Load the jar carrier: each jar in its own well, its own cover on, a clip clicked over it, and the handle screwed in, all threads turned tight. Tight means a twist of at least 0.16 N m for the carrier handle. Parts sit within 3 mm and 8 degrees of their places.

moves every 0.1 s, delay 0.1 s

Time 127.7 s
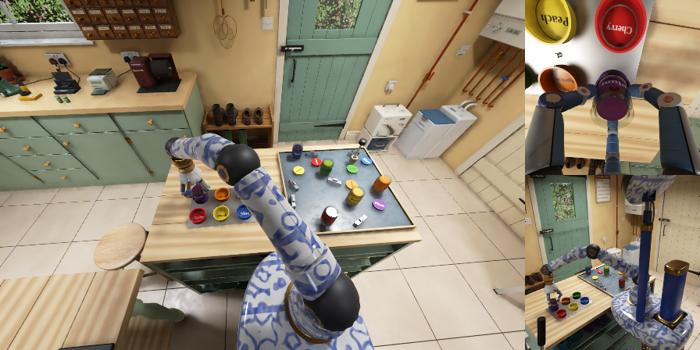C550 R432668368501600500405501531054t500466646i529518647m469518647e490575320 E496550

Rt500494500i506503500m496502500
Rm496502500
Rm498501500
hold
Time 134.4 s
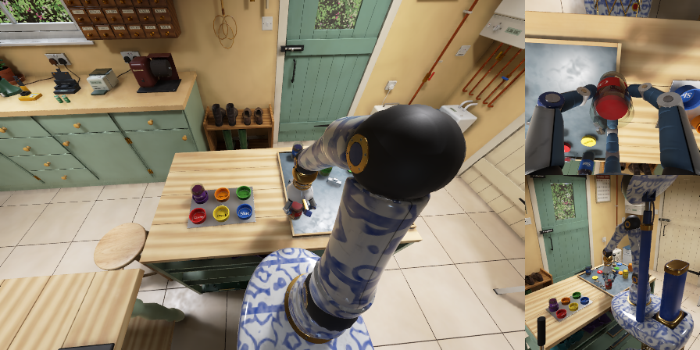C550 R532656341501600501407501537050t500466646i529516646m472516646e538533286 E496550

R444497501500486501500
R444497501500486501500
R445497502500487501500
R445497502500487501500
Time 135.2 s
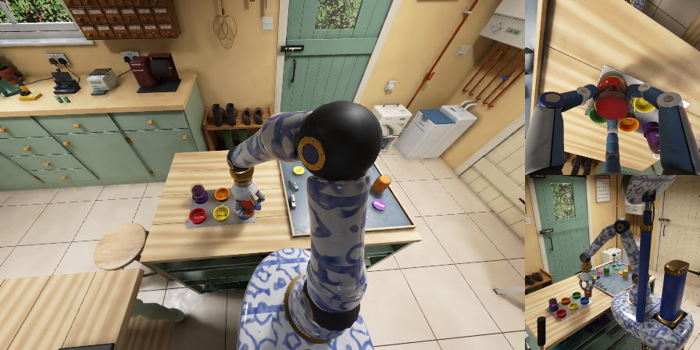C550 R485654342501600501400501497050t500466646i529516646m472516646e525538295 E496550

R445497502500487501500
R444497502500486501500
R445498501500485501500
R446500501500484501500
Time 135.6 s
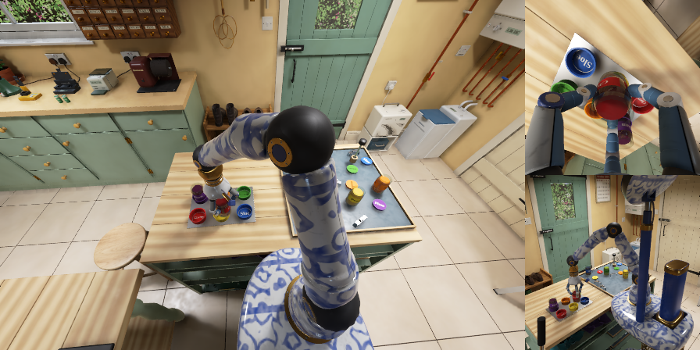C550 R461653343500600500403500477050t500466646i529516646m472516646e515544303 E496550

R450502501501485501500t500515495m517490493
R456504501501488501500
R467507500501493501500
R478509500
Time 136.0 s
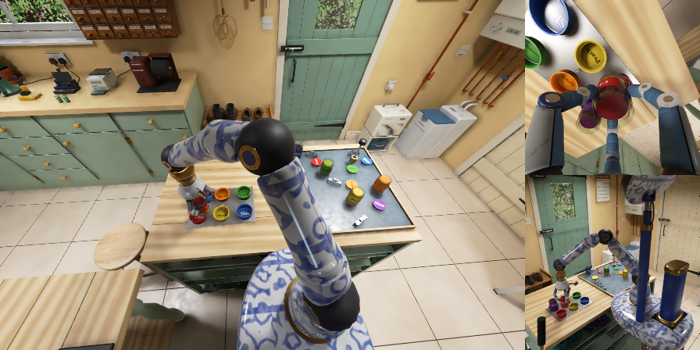C550 R440654343500600501410500457050t500466646i529516646m472516646e504553309 E496550

R490506501
R497501501500500501500
hold
hold
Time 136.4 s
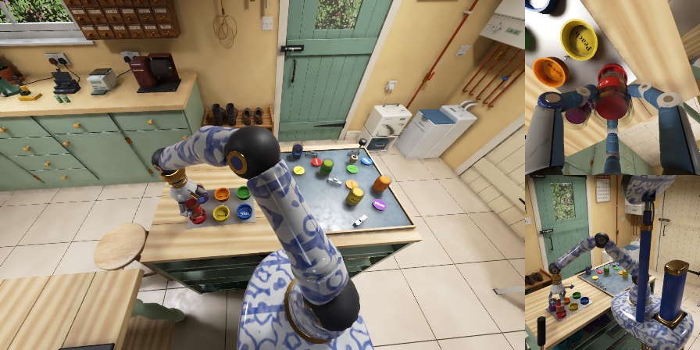C550 R434657343499600501411500455050t500466646i529516646m472516646e499557311 E496550

hold
R500504500500500499500
R499510500500500498500
R499516500500500498500
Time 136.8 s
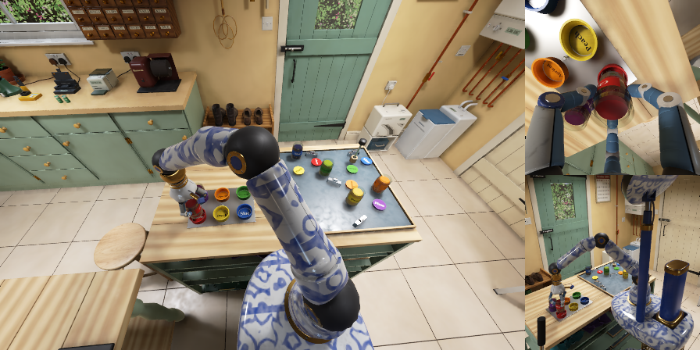C550 R434659344500600501411500455050t500466646i529516646m472516646e499557311 E496550

R500518500
R501519501
R500518500t500511497i486491495m513492496
R500511500t500504499i495497499m505497499
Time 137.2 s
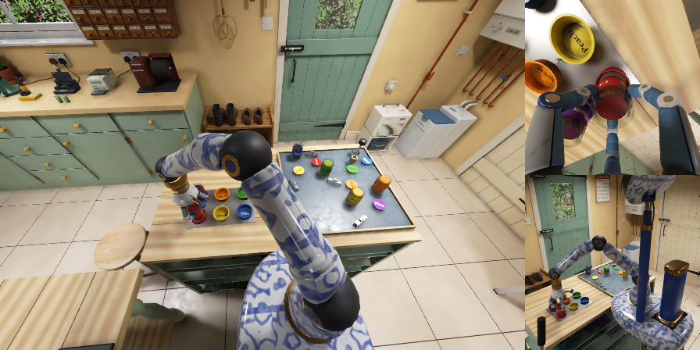C550 R434667344501600501411501455050t500466646i529516646m472516646e496561313 E496550

Rt500499500i501500500m499500500
Rt500499500i501501500m499501500
Rt500498500i501501500m499501500
Rt500498500i502501500m498501500
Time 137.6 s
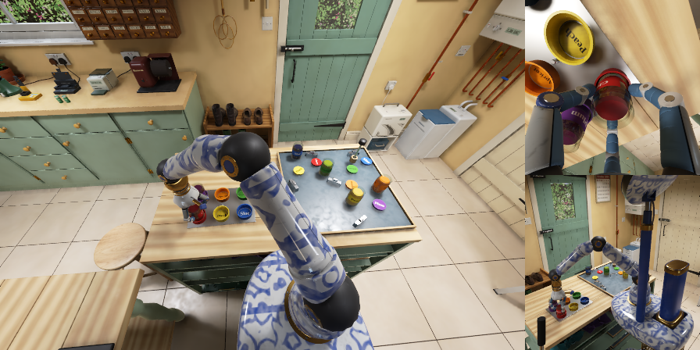C550 R434668344501600501411501455054t500464646i530517646m470517646e495562313 E496550

Rt500496500i503502500m497502500
Rt500498500
Rt500498500i503502500m497502500
hold
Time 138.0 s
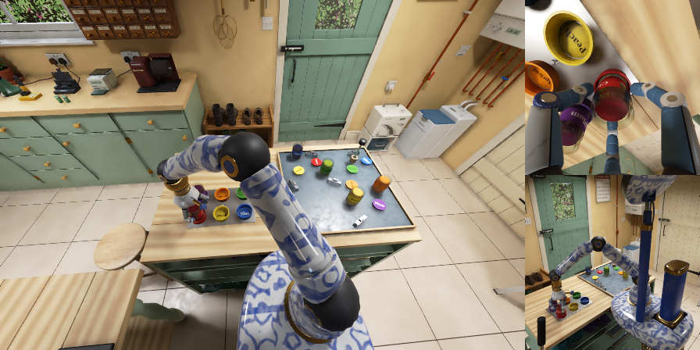C550 R434669344501600501411501455061t500461646i534519646m467519646e495562313 E496550

hold
hold
R500492499t500499500m499501500
R500483500
R501476500t500499501
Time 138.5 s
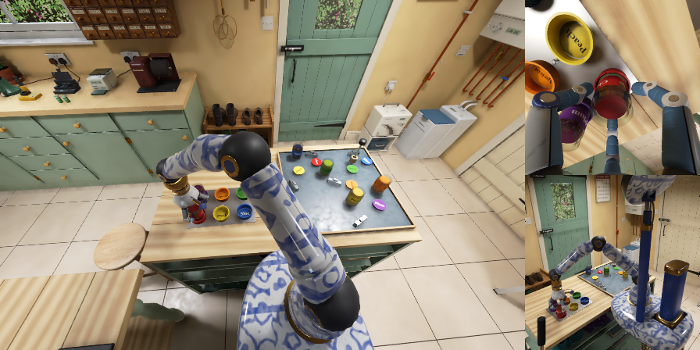C550 R434666343501600501411501455064t500460646i535520646m466520646e496562313 E496550

R502474501t500497501i503502501m497501501
R508476507i503502500
R516479514t500498500
R527484523501504501500
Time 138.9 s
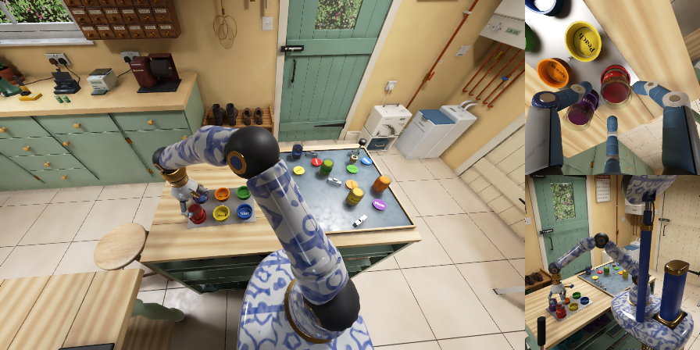C550 R436656346501600501411501455069t500457647i537521647m463521647e499557311 E496550

R536488531502507501500
R542491535502509501500
R543494536502509501500
R543497536503508501500
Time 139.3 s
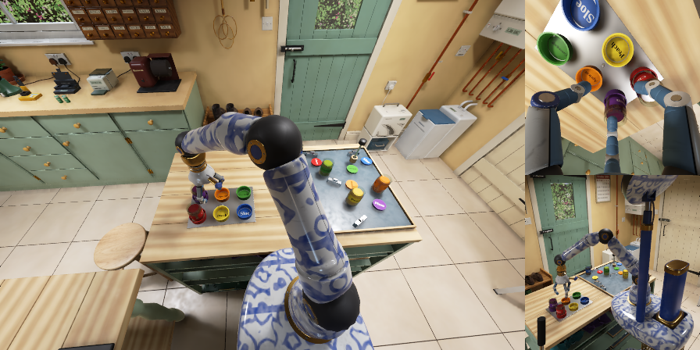C550 R451651359499600503407500464070t500457647i538522646m463521647e508553312 E496550

R543497537503508501500
R543498537502508501500
R544498537502508501500
R543498536503507501500
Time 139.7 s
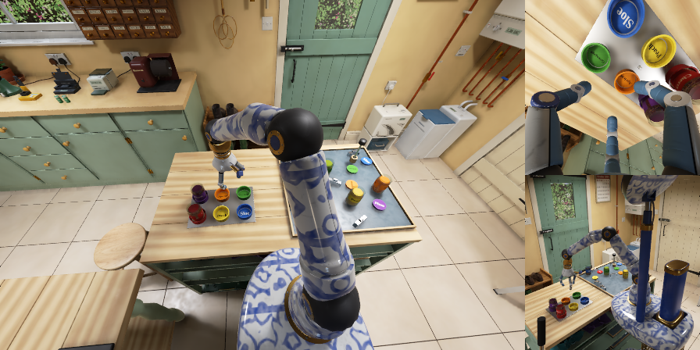C550 R469650374498600507403500475070t500457647i538522646m463521647e517551315 E496550

R543497536503507501500
R543497536503508501500
R543498536503508501500
R543498536503507501500
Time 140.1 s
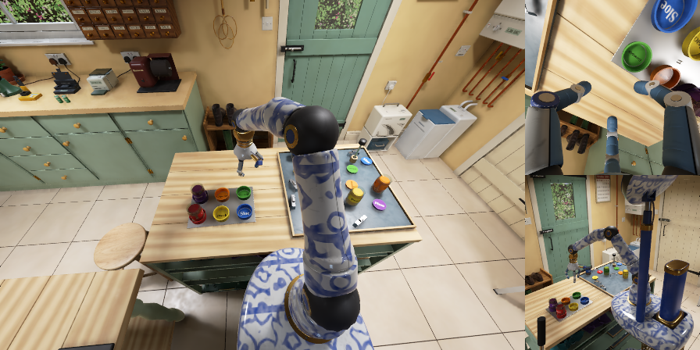C550 R488649390497599511401498486070t500457647i538522646m463521647e525552318 E496550

R543498536503507500500
R542497536503508500500
R542497536503508500500
R543498536503508501500
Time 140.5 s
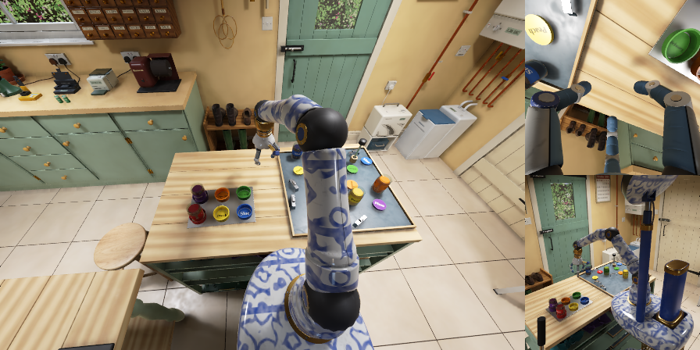C550 R506648406497599515400498497070t500457647i538522646m463521647e532556324 E496550

R543498536504508501500
R543499537504508500500
R542500536504508500500
R541502535504509500500
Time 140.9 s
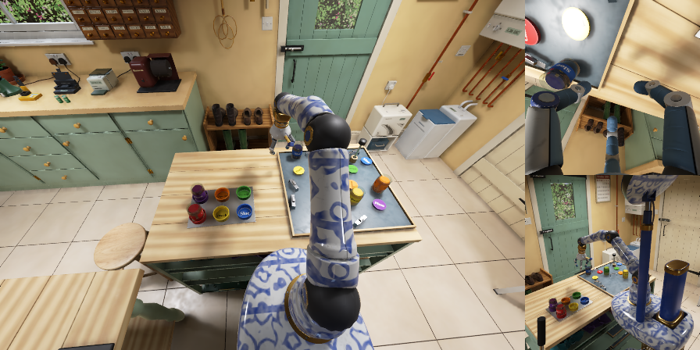C550 R524648421498598519400497509070t500457647i538522646m463521647e538564331 E496550

R539504533504508500500
R529508525502505500500
R518511516
R508508508
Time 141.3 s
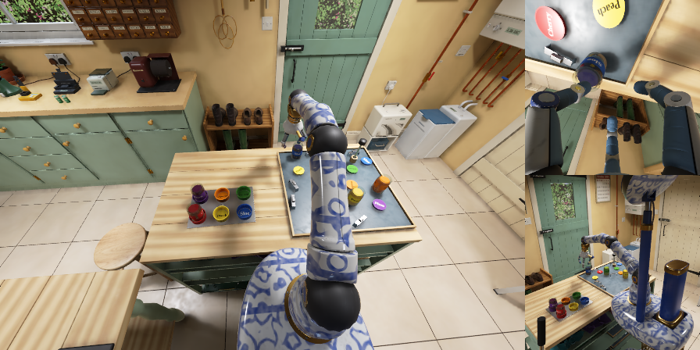C550 R538651433500598522402496518070t500457647i538522646m463521647e543576338 E496550

hold
R500499500501500500500
hold
hold
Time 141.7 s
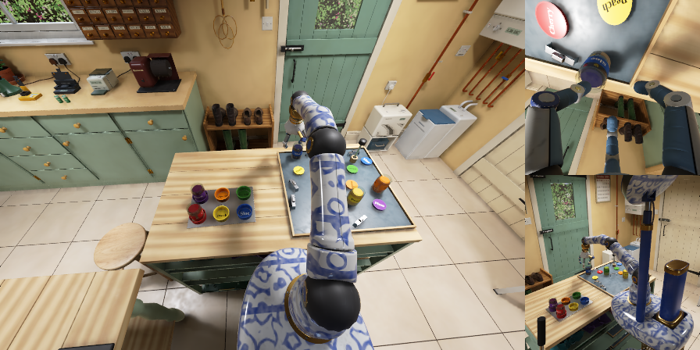C550 R540652435500597523402496518070t500457647i538522646m463521647e544579340 E496550

B500499500
B502491500
B504479500
B505471500
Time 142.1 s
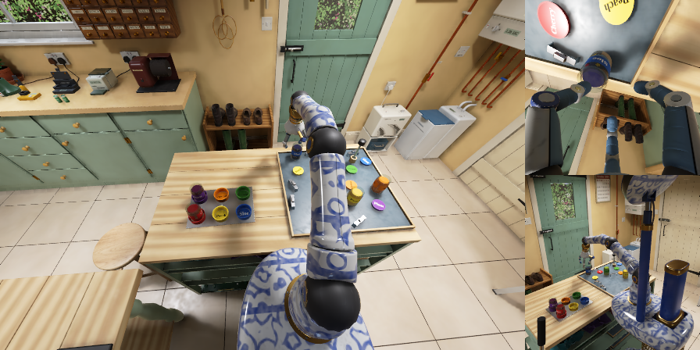C550 R540651435500597523402496518070t500457647i538522646m463521647e544579340 E496550

B504474500
B502487500
hold
hold
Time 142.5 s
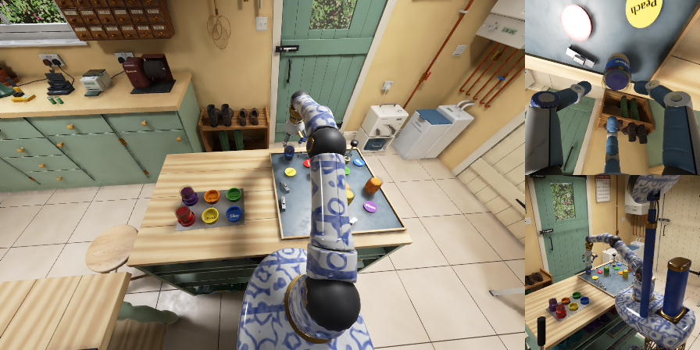C550 R540652435500597523402495518070t500457647i538522646m463521647e543579340 E496550

hold
hold
hold
hold
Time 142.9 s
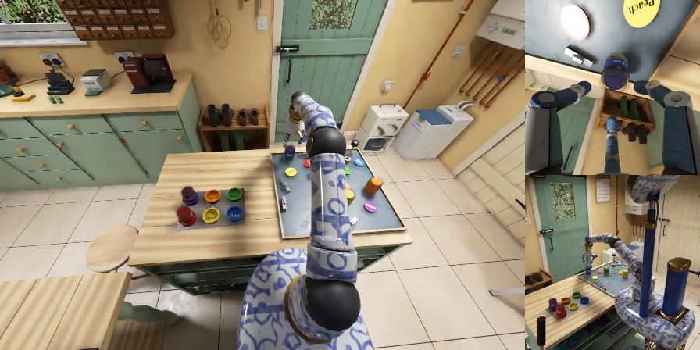C550 R540652435500597523402496518070t500457647i538522646m463521647e544579340 E496550

R500507499498500500500
R500516498497500500500
R500525498
R500530498
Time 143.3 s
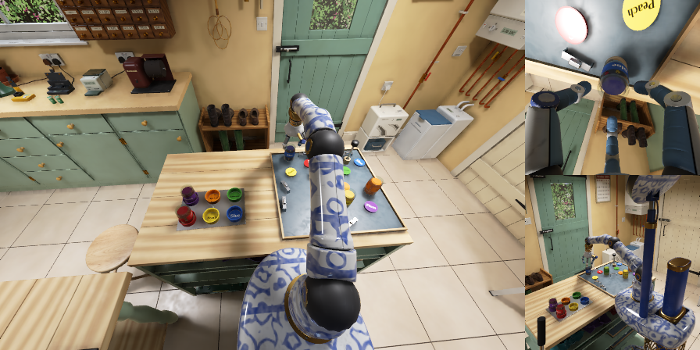C550 R540656434500598521402496518070t500457647i538522646m463521647e544581341 E496550

R500528500
R500523500
R500513500
hold
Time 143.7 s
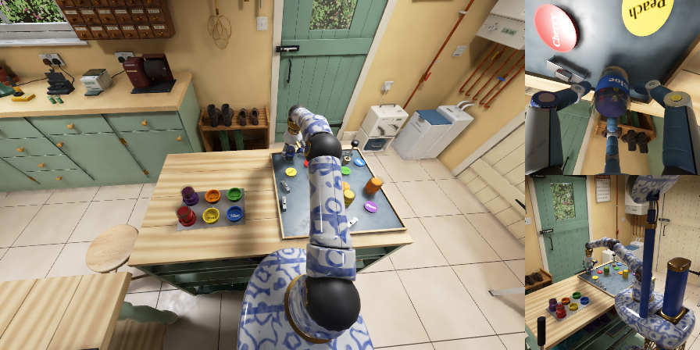C550 R540667434500598520402496518070t500457647i538522646m463521647e544585342 E496550

hold
Rt500503500i498499500m503499500
Rt500509500i493496500m508496500
Rt500512500i490494500m511494500
Rt500512499i490494500m510494499
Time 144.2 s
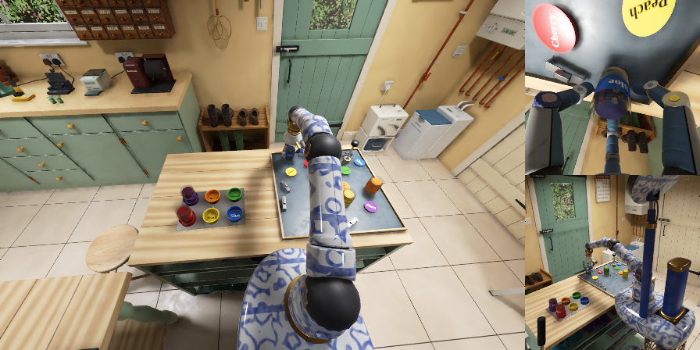C550 R540668434500598520402496518060t500463647i534519646m467519647e544585343 E496550

Rt500500499i496498500m505497499
Rt500504499i497498499m505497498
Rt500511497i489494496m513492495
Rt500518495i482490493m520488492
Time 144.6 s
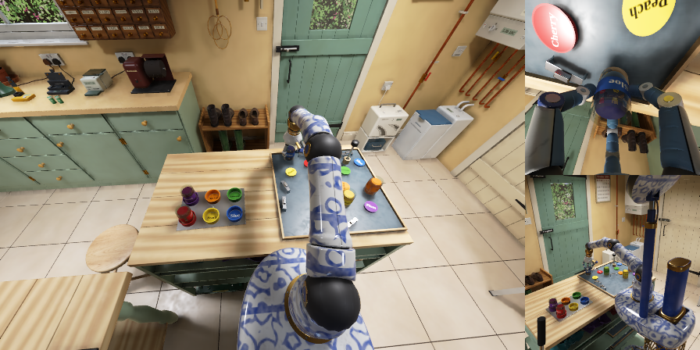C550 R540668434500598520402496518053t500465647i530517647m471517647e544585342 E496550

Rt500519493i479488491m522487490
Rt500518494
Rm521486491
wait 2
R500490499
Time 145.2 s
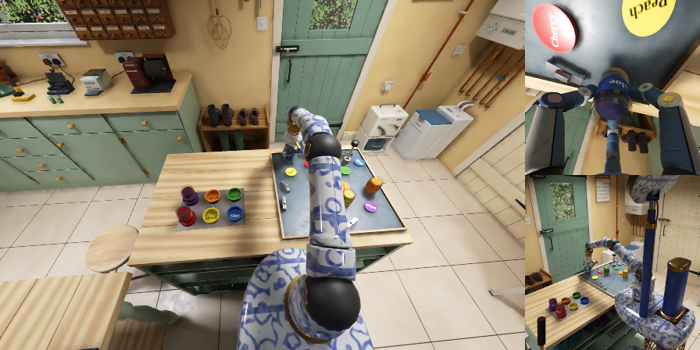C550 R540668434500598520402496518050t500467646i529517646m472517646e544585342 E496550

R499481497
R493477490
R485479480500499500500
R477483469500496500500
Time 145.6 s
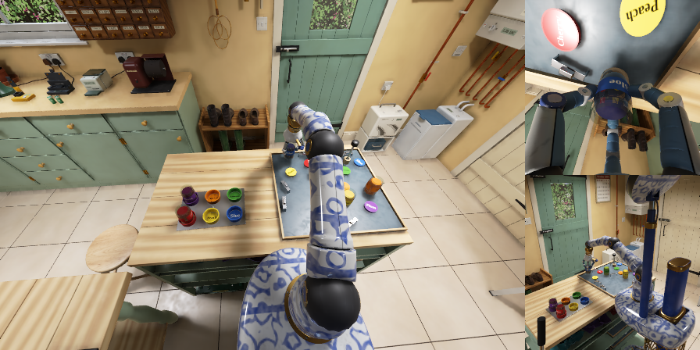C550 R538662432500598520402496518050t500467647i529517646m472517646e544580340 E496550

R472487462499492500500
R469491458499491500500
R468494457499491500500
R468496457500492500500
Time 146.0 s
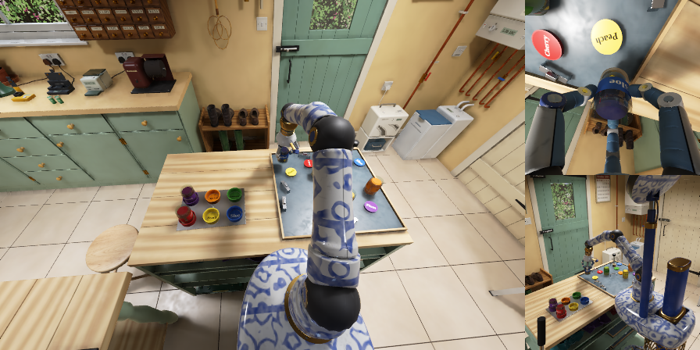C550 R527657417498598520400496509050t500467647i529517646m472517646e541564331 E496550

R468496458499492500500
R467496457499492500500
R468496457499493500500
R468496457499493500500
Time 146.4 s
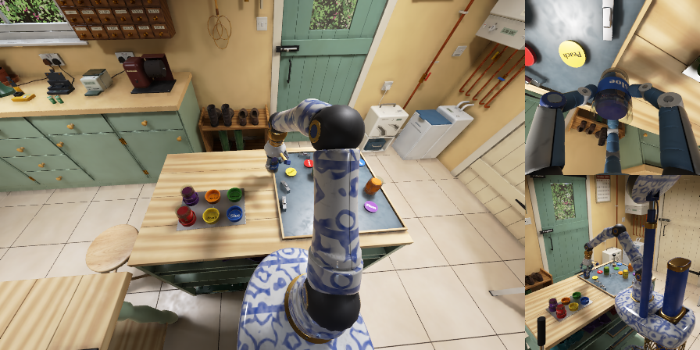C550 R514656399496598521400497497050t500467647i529517646m472517646e537552320 E496550

R469496458499493500500
R468497458499492500500m520485491
R468497458499492501500
R469496458499493501500
